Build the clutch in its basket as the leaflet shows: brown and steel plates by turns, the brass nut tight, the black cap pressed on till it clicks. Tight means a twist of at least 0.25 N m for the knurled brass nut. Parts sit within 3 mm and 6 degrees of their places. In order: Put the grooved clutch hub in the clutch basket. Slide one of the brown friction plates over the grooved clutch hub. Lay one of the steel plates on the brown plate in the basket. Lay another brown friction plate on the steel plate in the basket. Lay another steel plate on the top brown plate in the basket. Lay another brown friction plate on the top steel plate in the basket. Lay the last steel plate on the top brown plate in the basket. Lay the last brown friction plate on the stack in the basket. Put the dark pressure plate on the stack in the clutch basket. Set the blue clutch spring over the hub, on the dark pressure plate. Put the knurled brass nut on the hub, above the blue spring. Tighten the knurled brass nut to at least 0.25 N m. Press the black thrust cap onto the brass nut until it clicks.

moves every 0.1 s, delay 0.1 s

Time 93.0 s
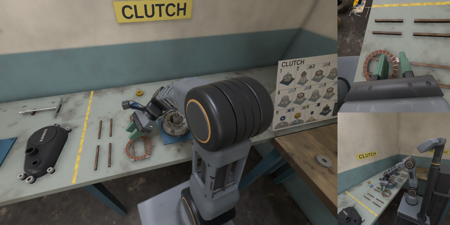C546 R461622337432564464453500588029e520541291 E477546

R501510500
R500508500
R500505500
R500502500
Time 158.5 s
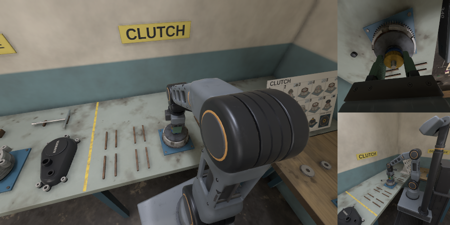C546 R508630354500600500489500401043e525539281 E477546

R500500500502556501500
R500500500501556500500
R500500500501556500500
R500500499501556500500
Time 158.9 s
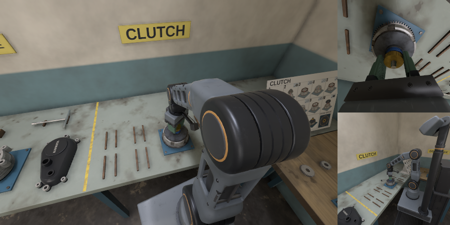C546 R508630354499600501419500441043e525539281 E477546

R500500499501556500500
R500500499500556501500
R500500499500556501500
R500500499500556501500
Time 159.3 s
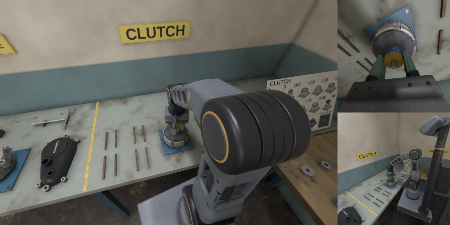C546 R508630354500600502402500519043e525539280 E477546

R500500499501557501500
R500500499501557502500
R500500500501556502500
R500500500501556502500
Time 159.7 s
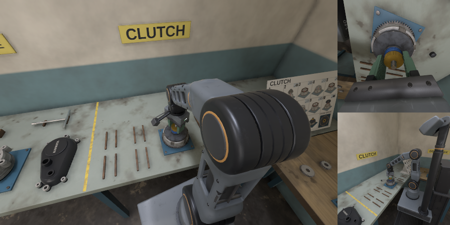C546 R508630354501600501448499586043e525539281 E477546

R500500500501556501500
R500500500501556501500
R500500500502556501500
R500500500502556501500
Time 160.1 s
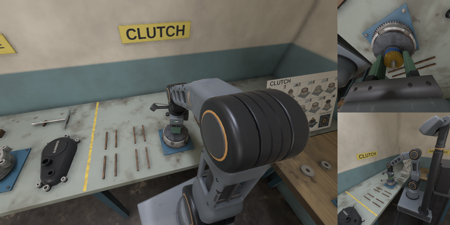C546 R508630354500600500528499596043e525539281 E477546

R500500500502556500500
R500500500501552500512
R500500500501533500500
R500499500501513500500
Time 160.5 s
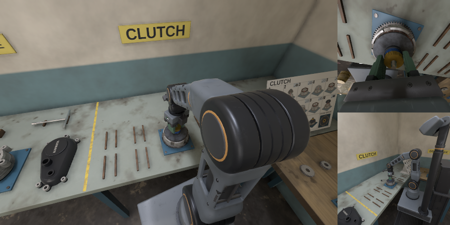C546 R508630354500600501587500550043e525539281 E477546

hold
R500500500
hold
R500500500500496500500
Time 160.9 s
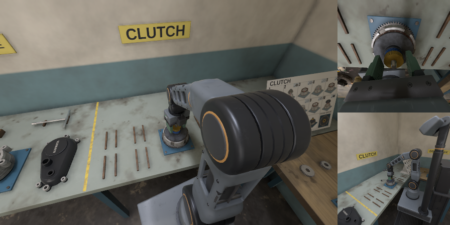C546 R508630354500600501589499545055e525539280 E477546

R500500500500478499500
R500500500500459499500
R500500500500449499500
R500500500500448500500
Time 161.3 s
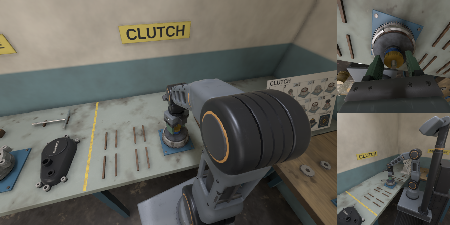C546 R508630354500600502564498577055e525539280 E477546

R500500500499448500500
R500500500499448499500
R500500500500447499500
R500500500500447499500
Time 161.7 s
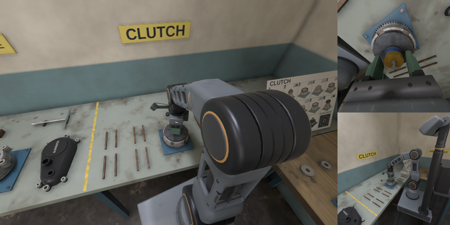C546 R508630354500600502492498600055e525539280 E477546

R500500500500447499500
R500500500500447499500
R500500500499448500500
R500500500499448500500
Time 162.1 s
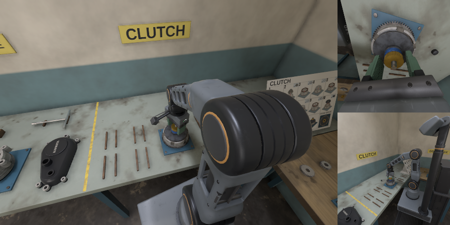C546 R508630354500600502424499565055e525539280 E477546

R500500501500448499500
R500500500500447499500
R500500500500447499500
R500500500500448499500
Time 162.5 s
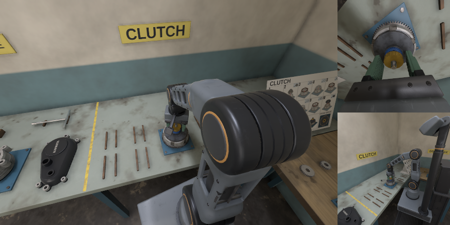C546 R508630354500600502400500493055e525539280 E477546

R500500500500448499500
R500500500499447499500
R500500500499447499500
R500500500500447500500
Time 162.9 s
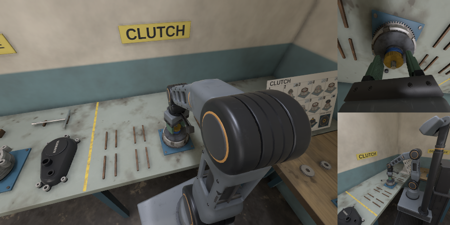C546 R508630354500600501434501425055e525539281 E477546

R500500500500448500500
R500500500500448499460
R500500500500447499460
R500500500500450499460
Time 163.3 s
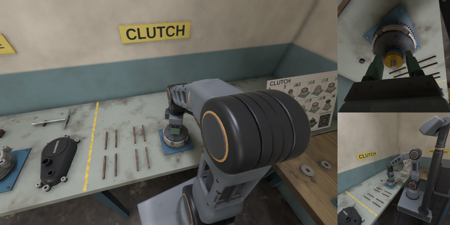C546 R508630354500600501505501400055e525539281 E477546

R501500500500469500460
R500500500500489500460
R500500500500498500490
R500500500500500500490
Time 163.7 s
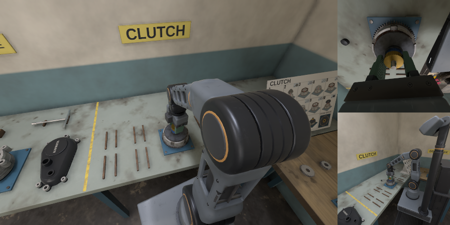C546 R508630354500600501542501409042e525539281 E477546

R500500500500501500490
hold
hold
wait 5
R500500500500521500500
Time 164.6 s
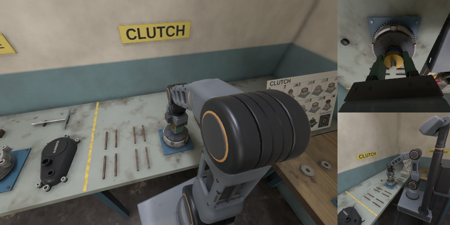C546 R508630354500600501541501409042e525539281 E477546

R500500500500542500500
R500500500500551501500
R500500500500552501500
R500500500501551501500
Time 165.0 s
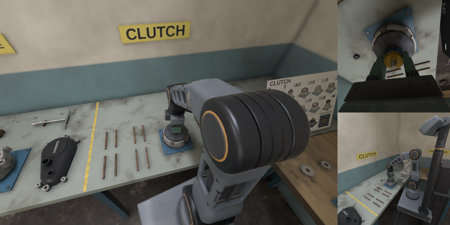C546 R508630354500600501484501401042e525539281 E477546

R500500500501551501500
R500500500501552501500
R500500500501552501500
R500500500501552501500
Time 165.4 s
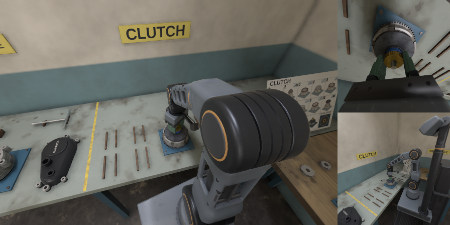C546 R508630354500600501420500440042e525539281 E477546

R500500500501552501500
R500500500501552501500
R500500500501552501500
R500500500500551501500
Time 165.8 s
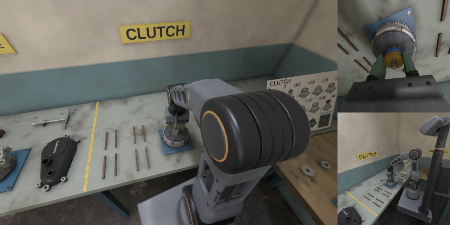C546 R508630354500600502401500512042e525539281 E477546

R500500500500551501500
R500500500501552502500
R500500500501551502500
R500500500501544502500
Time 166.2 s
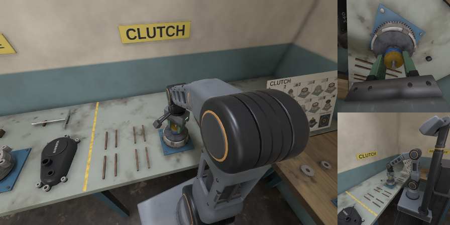C546 R508630354501600501436500577042e525539281 E477546

R500500500501537501500
R500500500501529501500
R500500500501521501500
R500500500501512501500
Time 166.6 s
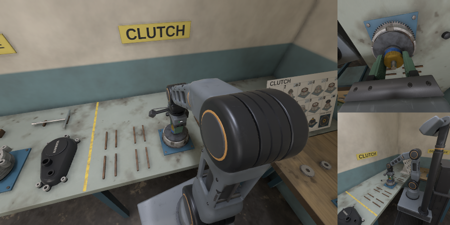C546 R508631354501600501480500598042e525539281 E477546

hold
hold
R500500500501508500500
R500500500501516500500
